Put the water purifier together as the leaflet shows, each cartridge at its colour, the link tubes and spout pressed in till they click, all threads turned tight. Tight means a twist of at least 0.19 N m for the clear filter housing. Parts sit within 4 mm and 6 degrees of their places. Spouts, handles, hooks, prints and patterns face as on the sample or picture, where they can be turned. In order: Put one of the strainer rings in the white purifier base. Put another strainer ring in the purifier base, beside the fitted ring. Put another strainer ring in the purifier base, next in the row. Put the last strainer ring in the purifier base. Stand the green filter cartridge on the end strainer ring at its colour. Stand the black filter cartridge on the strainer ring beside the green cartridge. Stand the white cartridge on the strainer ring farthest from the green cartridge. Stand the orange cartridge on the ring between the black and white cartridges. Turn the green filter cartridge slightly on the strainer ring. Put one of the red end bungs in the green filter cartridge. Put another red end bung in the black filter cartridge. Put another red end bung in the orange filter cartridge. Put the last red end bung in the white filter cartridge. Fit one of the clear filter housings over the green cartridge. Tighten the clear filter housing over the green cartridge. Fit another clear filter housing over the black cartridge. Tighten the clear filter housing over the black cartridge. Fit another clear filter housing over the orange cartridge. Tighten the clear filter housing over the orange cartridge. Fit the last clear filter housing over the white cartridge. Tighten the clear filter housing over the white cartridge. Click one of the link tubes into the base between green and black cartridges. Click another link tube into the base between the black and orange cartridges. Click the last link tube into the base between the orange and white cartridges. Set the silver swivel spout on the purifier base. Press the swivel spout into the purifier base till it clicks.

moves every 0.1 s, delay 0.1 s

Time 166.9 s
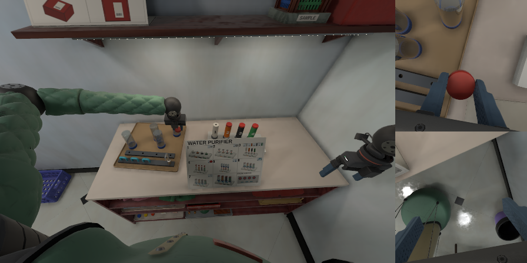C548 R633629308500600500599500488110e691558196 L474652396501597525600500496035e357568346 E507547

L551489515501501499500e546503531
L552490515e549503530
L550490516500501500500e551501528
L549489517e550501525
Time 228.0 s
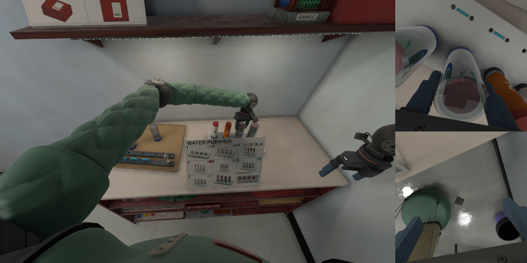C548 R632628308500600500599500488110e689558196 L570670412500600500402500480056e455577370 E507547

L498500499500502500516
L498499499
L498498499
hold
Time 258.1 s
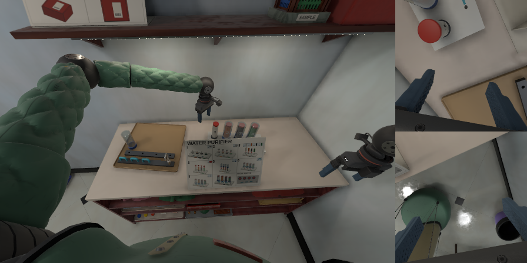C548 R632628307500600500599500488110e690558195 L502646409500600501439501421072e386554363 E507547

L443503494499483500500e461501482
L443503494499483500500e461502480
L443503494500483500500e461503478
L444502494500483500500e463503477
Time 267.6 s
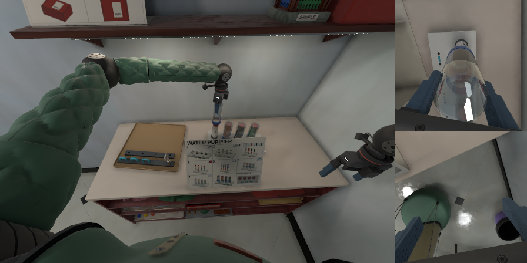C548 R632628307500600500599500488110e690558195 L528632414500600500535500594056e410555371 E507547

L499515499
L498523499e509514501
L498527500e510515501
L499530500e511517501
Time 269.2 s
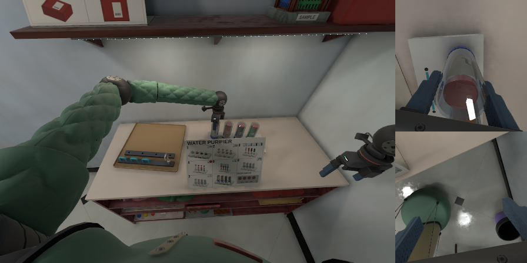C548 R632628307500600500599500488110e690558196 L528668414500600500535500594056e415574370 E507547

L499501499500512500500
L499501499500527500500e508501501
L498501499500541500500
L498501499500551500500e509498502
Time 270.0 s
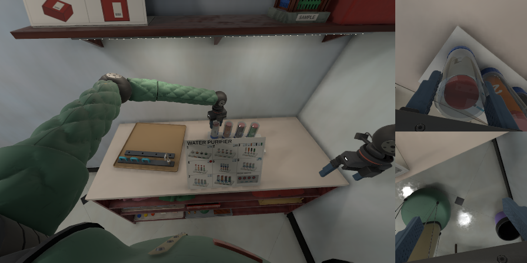C548 R632628308500600500599500488110e690558196 L528668414500600500599500514056e416571371 E507547

L498501499500555500500
L498501500500556500500e508501501
L498501500500555500500
L498501500500555500500e508500501
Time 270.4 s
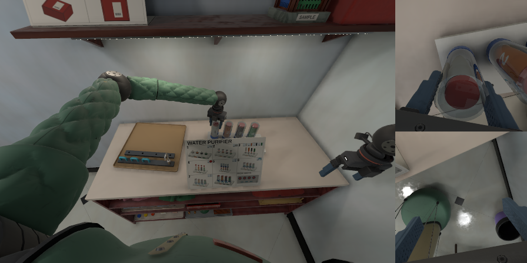C548 R632628308500600500599500488110e690558196 L528668414500600500578500437056e416570371 E507547

L498501500500556500500
L498501500500557500500e508501501
L499501500500556500500
L499501500500556500500e509501501
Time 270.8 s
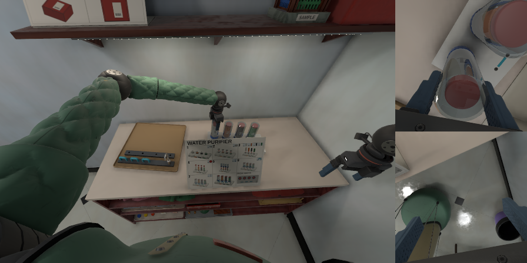C548 R632629308500600500599500488110e690558196 L528668415500600500507500400056e417569371 E507547

L499500500500556500500
L499500500500555500500e508501501
L499500500500556500500
L499500500500554500500e508500501
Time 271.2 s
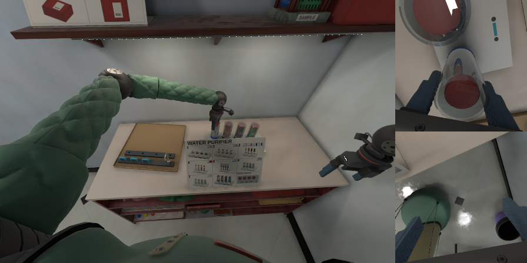C548 R632628308500600500599500488110e690558196 L528668415500600500431500427056e417567371 E507547

L499500500500545500500
L499500499500535500500
L499500499500520500500
hold
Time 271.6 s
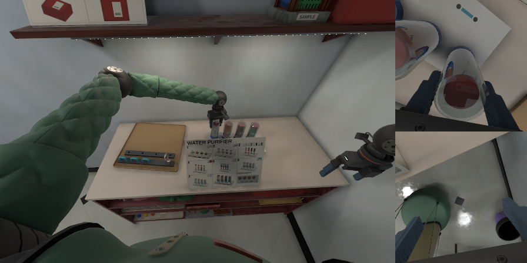C548 R632628308500600500599500488110e690558196 L528668415500600500402500479056e418567372 E507547

hold
hold
L499498499
hold
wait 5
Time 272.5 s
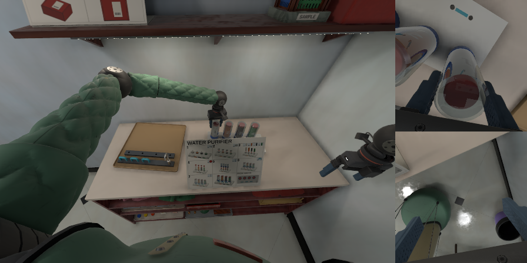C548 R632628307500600500599500488110e690558195 L528668415500600500402500481056e417567371 E507547

hold
L499498499500500500513
hold
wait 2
L498499499500497500500
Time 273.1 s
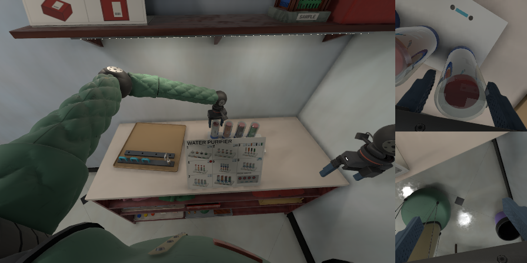C548 R632628307500600500599500488110e690558195 L528668415500600500402500481069e417566371 E507547

L498500499500486500500
L498501499500473500500
L498500499500459500500e506506500
L498499499501450500500
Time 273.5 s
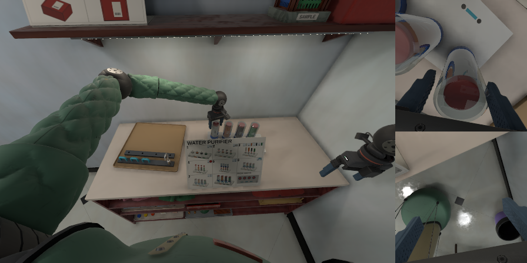C548 R632628307500600500599500488110e690558195 L528669415500600500416499446069e417568371 E507547

L499498499501446500500e505504500
L498499498500445500500
L499498499500444500500e506506500
L499499498500445500500
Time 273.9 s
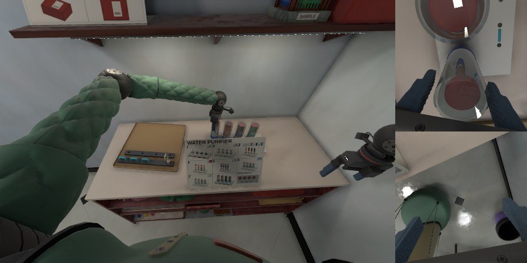C548 R632628307500600500599500488110e690558195 L527669414500600500481500402069e416568371 E507547

L499498498500444500500e506506500
L499499498500446500500
L500498499500445500500e507507500
L499499498500445500500
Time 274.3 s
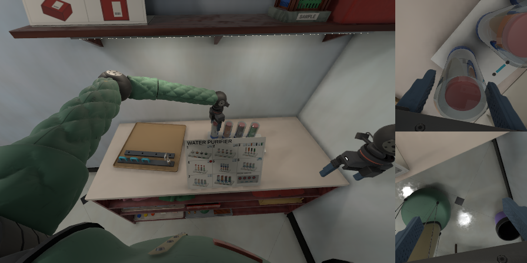C548 R632628307500600500599500488110e690558195 L528669414500600500560500420069e416570371 E507547

L499498498501446500500e506507500
L499499498500444500500
L500498499500445499500e506507500
L499499499500444500500
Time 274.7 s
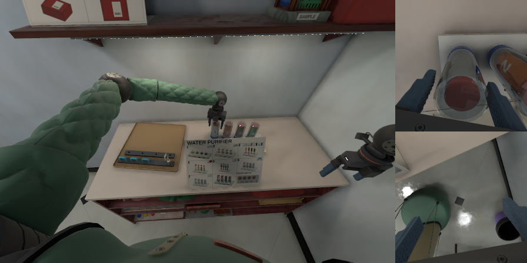C548 R632628307500600500599500488110e690558195 L528669414500600500600500490069e415572370 E507547

L500498500500446500500e507506500
L500499499500445500500
L500498499501446500500e507507500
L499499499501447500500
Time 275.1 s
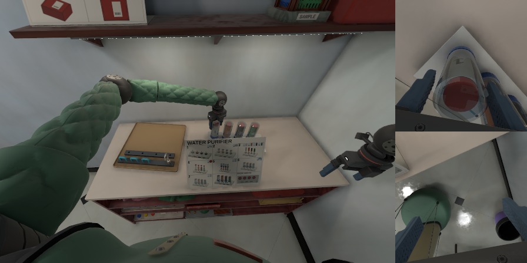C548 R632628307500600500599500488110e690558195 L528669414500600500576500565069e415574370 E507547

L499498499500455500500
L499499499500467500500e508508500
L499498500500483500500
hold
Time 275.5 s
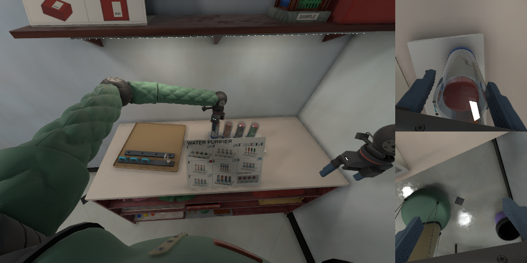C548 R632628307500600500599500488110e690558195 L528669414500600500535500594069e415575370 E507547

hold
L499499499501500500473
hold
hold
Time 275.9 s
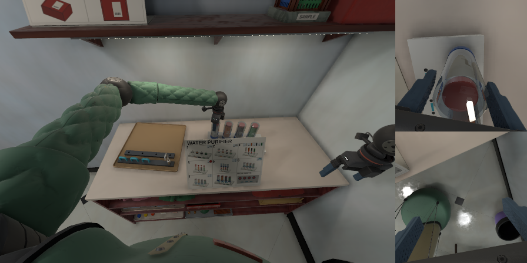C548 R632628307500600500599500488110e690558195 L528669414500600500535500594057e415576370 E507547

hold
hold
L499498499500508500500
L499498499500521500500
L499498499500534500500e509497502
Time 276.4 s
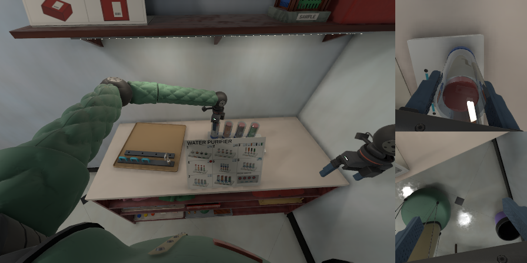C548 R632628307500600500599500488110e690558196 L528669414500600500543500590057e415576370 E507547

L498498499500546500500
L498498499500553500500e506498501
L498498499499556500500
L498498499499556500500e507498501
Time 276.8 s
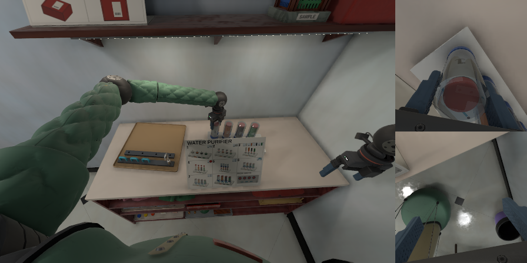C548 R632628307500600500599500488110e690558196 L528669414500600500591500542057e415573370 E507547

L498498499499556500500
L498498499500556500500e509498502
L498498499500555500500
L498498499500554500500e509498502
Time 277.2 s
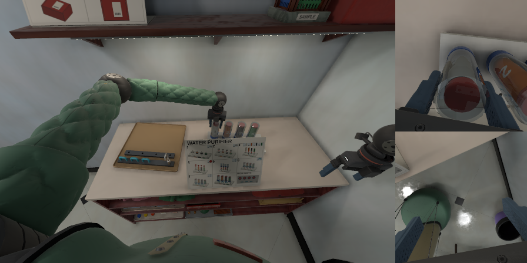C548 R632628307500600500599500488110e690558196 L528669414500600500592500461057e415571370 E507547

L498498499500555500500
L498498499500555501500e511500502
L498498500500555501500
L498498500500556501500e509500501
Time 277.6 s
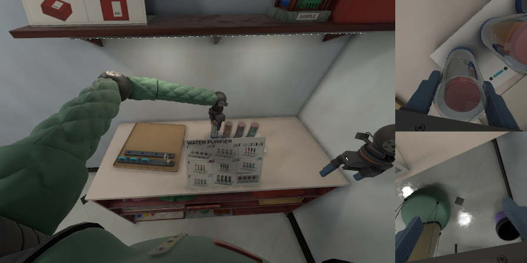C548 R632628307500600500599500488110e690558195 L528669414501600500535500406057e416570371 E507547

L498498500500555501500
L499498500500555501500e509499501
L499498500500556500500e511498502
L499498500500555500500
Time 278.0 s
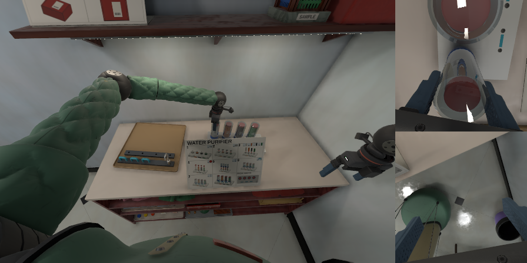C548 R632628307500600500599500488110e690558195 L528669414500600500454500411057e417568371 E507547

L499498500501554500500e508500501
L499498500501548500500
L499498500501539500500
L499498499501525500500
